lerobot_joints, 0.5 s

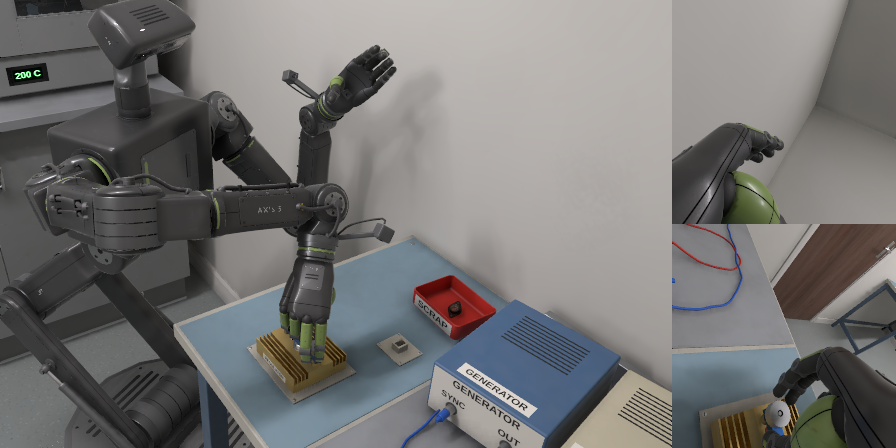R joints 113 25 -111 89 82 -104 129, 532 -197 70, 0 0 -100, 31 -95 0, 33, tips 15 22 124, 24 70 125, 6 71 126, -10 40 61, -21 40 56. L joints 35 15 2 138 32 -36 69, 418 145 393, 45 -83 33, -49 -53 -69, 96, tips 15 12 123, 21 -106 124, 4 -106 125, -13 -107 122, -28 -104 102. Torso joints 295. Base. Camera 861 -874 756, -35 78 -52, 90 44 5
{"right_j1.pos": 112.7, "right_j2.pos": 25.3, "right_j3.pos": -111.2, "right_j4.pos": 89.2, "right_j5.pos": 82.4, "right_j6.pos": -104.1, "right_j7.pos": 129.2, "right_grip.pos": 35, "right_thumb_x.pos": 14.8, "right_thumb_y.pos": 22.3, "right_thumb_z.pos": 124.1, "right_index_x.pos": 23.6, "right_index_y.pos": 70.2, "right_index_z.pos": 125.0, "right_middle_x.pos": 5.7, "right_middle_y.pos": 71.1, "right_middle_z.pos": 125.5, "right_ring_x.pos": -9.7, "right_ring_y.pos": 40.2, "right_ring_z.pos": 60.9, "right_little_x.pos": -21.4, "right_little_y.pos": 39.6, "right_little_z.pos": 56.2, "left_j1.pos": 35.3, "left_j2.pos": 14.6, "left_j3.pos": 1.5, "left_j4.pos": 138.1, "left_j5.pos": 32.0, "left_j6.pos": -36.3, "left_j7.pos": 69.4, "left_grip.pos": 100, "left_thumb_x.pos": 15.1, "left_thumb_y.pos": 12.0, "left_thumb_z.pos": 123.1, "left_index_x.pos": 21.1, "left_index_y.pos": -105.7, "left_index_z.pos": 124.2, "left_middle_x.pos": 4.0, "left_middle_y.pos": -106.2, "left_middle_z.pos": 125.3, "left_ring_x.pos": -12.5, "left_ring_y.pos": -106.9, "left_ring_z.pos": 121.5, "left_little_x.pos": -28.1, "left_little_y.pos": -104.4, "left_little_z.pos": 102.2, "t1.pos": 294.9, "forward.pos": 0.0, "left.pos": 0.0, "turn_left.pos": 0.0}

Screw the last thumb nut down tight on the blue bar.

{"right_j1.pos": 115.5, "right_j2.pos": 39.2, "right_j3.pos": -111.3, "right_j4.pos": 105.7, "right_j5.pos": 70.5, "right_j6.pos": -82.6, "right_j7.pos": 95.6, "right_grip.pos": 34, "right_thumb_x.pos": 14.8, "right_thumb_y.pos": 23.3, "right_thumb_z.pos": 124.1, "right_index_x.pos": 24.0, "right_index_y.pos": 70.8, "right_index_z.pos": 125.1, "right_middle_x.pos": 5.7, "right_middle_y.pos": 71.2, "right_middle_z.pos": 125.5, "right_ring_x.pos": -9.6, "right_ring_y.pos": 39.8, "right_ring_z.pos": 65.0, "right_little_x.pos": -20.8, "right_little_y.pos": 39.0, "right_little_z.pos": 59.3, "left_j1.pos": 35.1, "left_j2.pos": 14.6, "left_j3.pos": 1.5, "left_j4.pos": 138.1, "left_j5.pos": 32.0, "left_j6.pos": -36.2, "left_j7.pos": 69.4, "left_grip.pos": 100, "left_thumb_x.pos": 15.0, "left_thumb_y.pos": 12.0, "left_thumb_z.pos": 123.1, "left_index_x.pos": 21.1, "left_index_y.pos": -105.6, "left_index_z.pos": 124.2, "left_middle_x.pos": 4.0, "left_middle_y.pos": -106.2, "left_middle_z.pos": 125.3, "left_ring_x.pos": -12.6, "left_ring_y.pos": -106.9, "left_ring_z.pos": 121.5, "left_little_x.pos": -28.1, "left_little_y.pos": -104.4, "left_little_z.pos": 102.2, "t1.pos": 295.6, "forward.pos": 0.0, "left.pos": 0.1, "turn_left.pos": 0.0}
